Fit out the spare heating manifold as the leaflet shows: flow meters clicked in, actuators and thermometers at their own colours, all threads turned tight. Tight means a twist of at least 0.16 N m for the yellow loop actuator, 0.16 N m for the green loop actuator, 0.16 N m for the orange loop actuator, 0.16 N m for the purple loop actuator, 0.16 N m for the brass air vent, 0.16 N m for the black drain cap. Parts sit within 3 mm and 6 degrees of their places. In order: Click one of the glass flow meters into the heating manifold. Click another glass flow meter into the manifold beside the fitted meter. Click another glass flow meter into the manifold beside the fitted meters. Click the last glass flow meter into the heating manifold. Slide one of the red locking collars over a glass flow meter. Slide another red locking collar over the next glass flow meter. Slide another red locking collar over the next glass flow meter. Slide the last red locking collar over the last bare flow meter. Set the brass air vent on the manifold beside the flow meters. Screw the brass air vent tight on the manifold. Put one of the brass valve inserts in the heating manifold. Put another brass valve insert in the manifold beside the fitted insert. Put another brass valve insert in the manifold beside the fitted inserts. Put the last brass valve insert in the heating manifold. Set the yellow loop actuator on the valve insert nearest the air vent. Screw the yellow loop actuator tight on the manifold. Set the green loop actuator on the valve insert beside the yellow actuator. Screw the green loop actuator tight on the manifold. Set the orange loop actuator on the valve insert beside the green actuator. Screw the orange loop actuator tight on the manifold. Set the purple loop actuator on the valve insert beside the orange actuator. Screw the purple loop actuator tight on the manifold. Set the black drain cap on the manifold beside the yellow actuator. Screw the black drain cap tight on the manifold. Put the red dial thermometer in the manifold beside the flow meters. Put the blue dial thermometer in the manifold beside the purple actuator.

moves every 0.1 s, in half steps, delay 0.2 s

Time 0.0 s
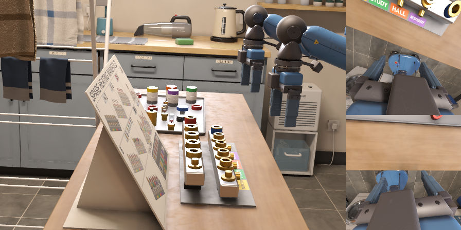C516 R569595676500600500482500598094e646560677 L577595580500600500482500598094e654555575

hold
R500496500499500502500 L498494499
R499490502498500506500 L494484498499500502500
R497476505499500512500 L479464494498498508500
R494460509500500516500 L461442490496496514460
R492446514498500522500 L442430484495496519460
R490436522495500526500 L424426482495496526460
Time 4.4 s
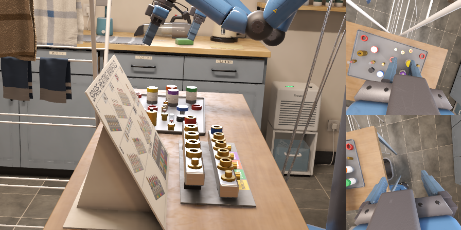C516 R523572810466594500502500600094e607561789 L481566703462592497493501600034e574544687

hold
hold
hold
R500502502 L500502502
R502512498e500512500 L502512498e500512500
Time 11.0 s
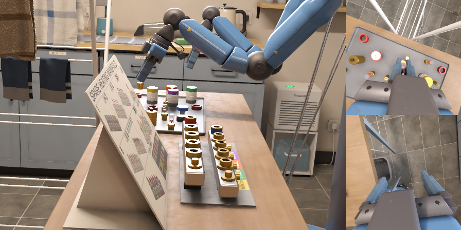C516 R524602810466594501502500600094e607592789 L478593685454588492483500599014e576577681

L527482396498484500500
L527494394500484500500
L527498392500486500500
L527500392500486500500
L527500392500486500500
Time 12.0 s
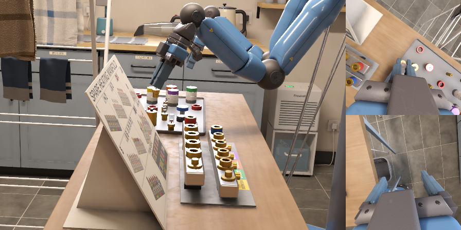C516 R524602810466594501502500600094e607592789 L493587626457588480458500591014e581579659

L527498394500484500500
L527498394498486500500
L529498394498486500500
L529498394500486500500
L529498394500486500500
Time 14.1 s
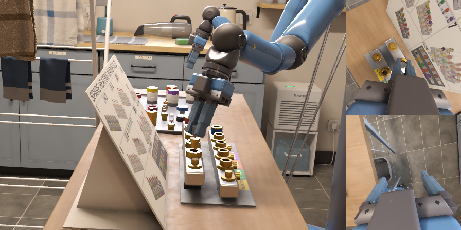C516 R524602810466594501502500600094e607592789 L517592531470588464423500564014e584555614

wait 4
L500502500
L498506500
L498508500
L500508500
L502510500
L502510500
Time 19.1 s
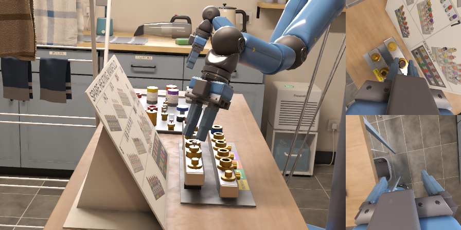C516 R524602810466594501502500600094e607592789 L517593531470588464423500564026e584555614

L491494568502510498500
L488498585504512498500
L488500597504514496500
L485500603502516496500
L487502603502516496500
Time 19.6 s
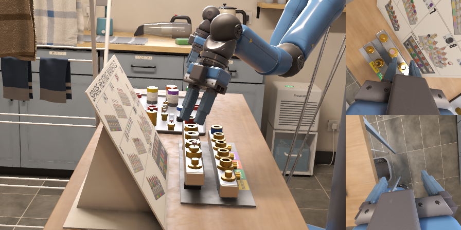C516 R524602810466594501502500600094e607592789 L515588546468589468428500570034e584562621

L487502603504516496500
L487502605504516496500
L487504605504514496500
L487510603502514496500
L485516603502516496500
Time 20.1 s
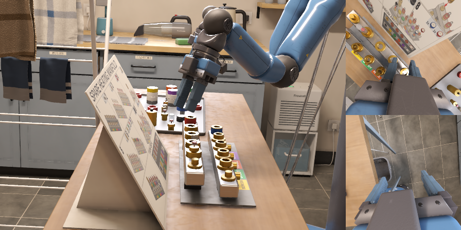C516 R524602810466594501502500600094e607592789 L512588574467591474439500580034e585573634

L485524603504516496500
L487528601504516496500
L489530602502516496500
L487530599502514496500
L487530597502514496500
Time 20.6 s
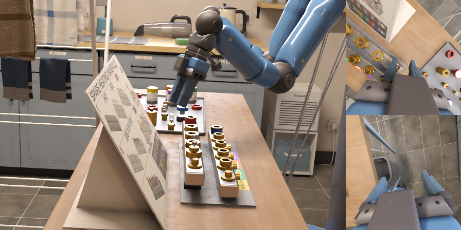C516 R524602810466594501502500600094e607592789 L508593603467592481452500587034e587580648

L490528592502514496500
L491526576502512498500
L492524558502508498500
L498516534502506498500
L499506516
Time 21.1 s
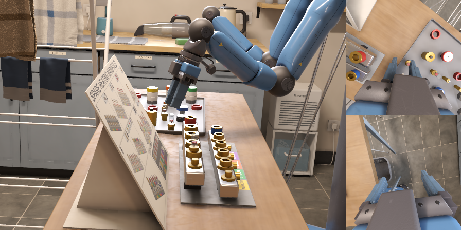C516 R524602810466594501502500600094e607592789 L505601628467594487463501593034e590584659

L500502506
hold
hold
hold
hold
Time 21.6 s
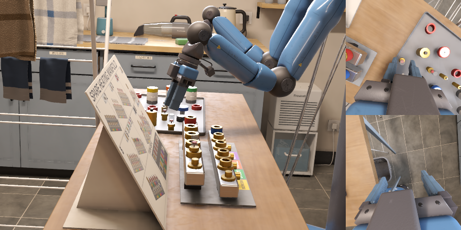C516 R524602810466594501502500600094e607592789 L504603633468594488466500594034e591585661

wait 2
L498502498
L498508498
L500522498
L502534500
L500540500
L500538500
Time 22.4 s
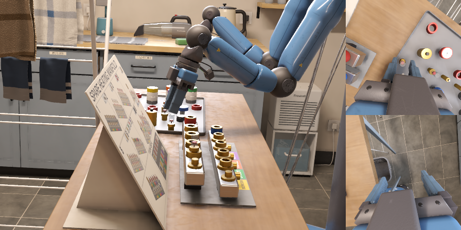C516 R524602810466594501502500600094e607592789 L504607633468594488466500594034e591585661

L500526500
L502514500
hold
hold
L500498500500500500465
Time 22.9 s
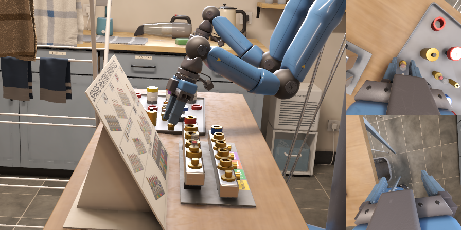C516 R524602810466594501502500600094e607592789 L504614633468594488466500594034e594587662

hold
hold
L500500500
hold
hold
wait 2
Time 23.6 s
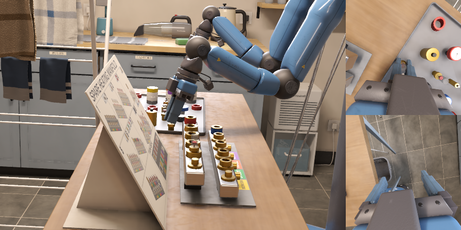C516 R524602810466594501502500600094e607592789 L504614633468594488466500594015e594587662

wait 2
L500492500
L500480498
L503460488500498500500
L506444472500496500500
L507436450500492500500
L511436429500490500500
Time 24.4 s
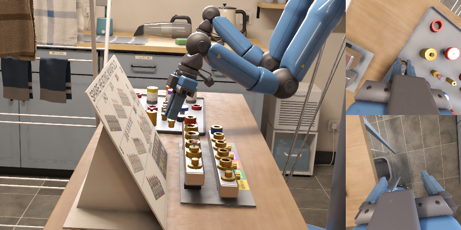C516 R524602810466594501502500600094e607592789 L504610632468594488465500594014e593586661

L512438417500488500500
L512442411500486500500
L514450407500486500500
L516460403500486500500
L515476399498484500500
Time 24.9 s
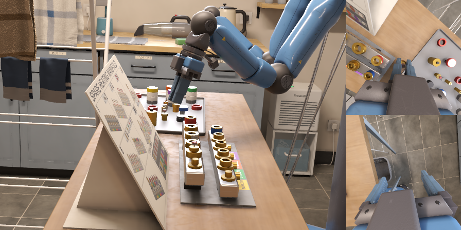C516 R524602810466594501502500600094e607592789 L507593612469594485456500590014e586580651

L515490395498484500500
L517498393500484500500
L517500395500484500500
L517500395498484500500
L515502395498484500500
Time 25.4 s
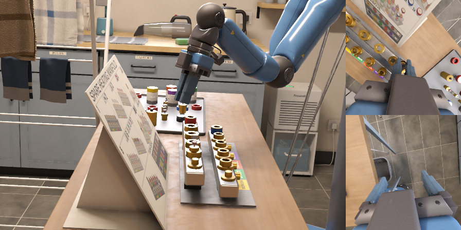C516 R524602810466594501502500600094e607592789 L511587584472594481443500583014e583572636

L515508399498486502500
L514514405498486502500
L513518423498488500500
L510518445500492500500
L504512468
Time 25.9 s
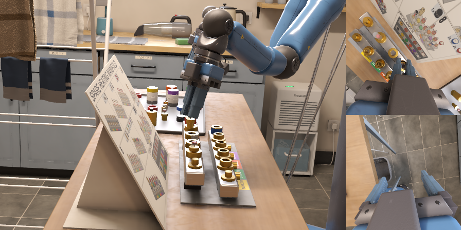C516 R524602810466594501502500600094e607592789 L515589556475594477432500574014e582562623

L501506486498498500500
L500500498498498500500
hold
hold
L500500500
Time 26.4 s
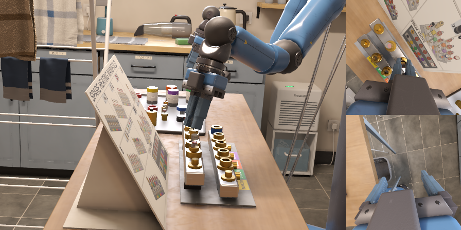C516 R524602810466594501502500600094e607592789 L517592547476594476429500571014e582559619

hold
hold
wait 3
L500502500
L500504500
L500506500
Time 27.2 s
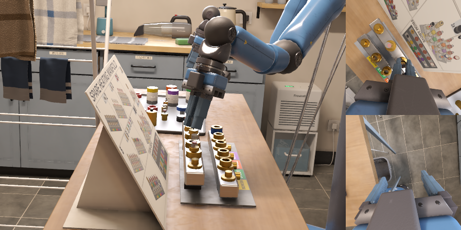C516 R524602810466594501502500600094e607592789 L517592547476594476429500570014e582559619

L502508500
L502510502
L500510500
L500506500
L500502500
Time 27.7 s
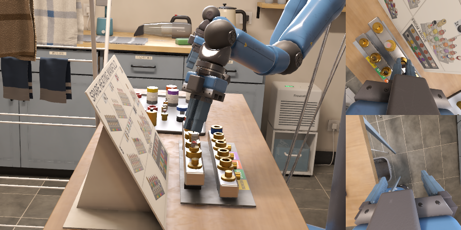C516 R524602810466594501502500600094e607592789 L517595547476594476429500570014e583559619

hold
hold
hold
L500506500
L500512500
L500516500
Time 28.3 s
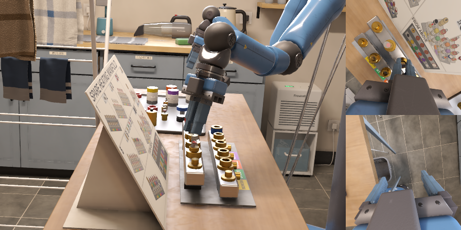C516 R524602810466594501502500600094e607592789 L517596547476594476429500570014e583559619

L500518500
L500522500
L500528500
L500530500
L500526500
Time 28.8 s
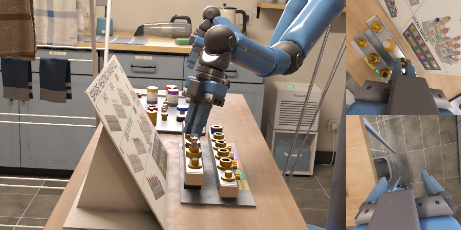C516 R524602810466594500502500600094e607591789 L517597548475593475429500570014e583560620

L500518500
L500510500
L500500500
L500494500
L500492500
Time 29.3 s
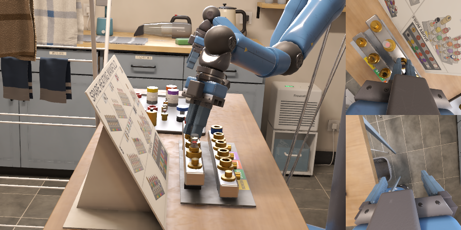C516 R524602810466594501502500600094e607592789 L517598547475594475429500570014e583560620

hold
hold
L500492500500500500512
hold
hold
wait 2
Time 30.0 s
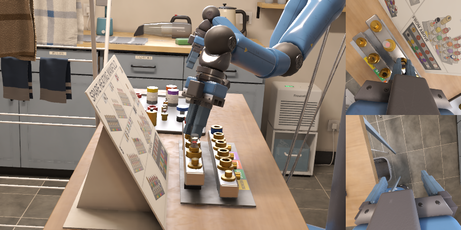C516 R523602810466594501502500600094e607592789 L517598547475594475429500570014e583560620

hold
hold
hold
hold
L500492500
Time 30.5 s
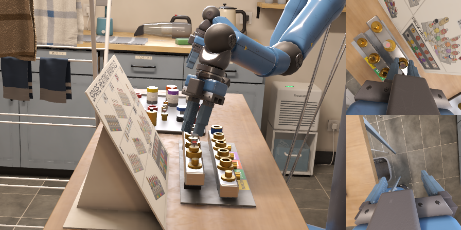C516 R524602810466594501502500600094e607591789 L517596547475594475429500570026e583560620

L500482502
L500466504
L499456510500502500500
L496464526500506500500
L493480546502508500508
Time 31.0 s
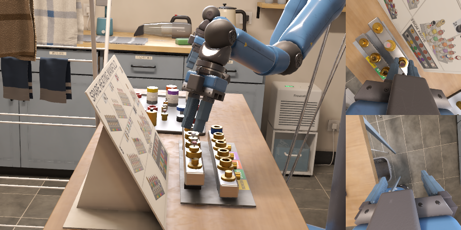C516 R524602810466594501502500600094e607592789 L516593548475594475429500570026e583559619

L489492569502512498500
L486496589500516498500
L483500599500518500500
L483502603500518500500
L483500603500518500500
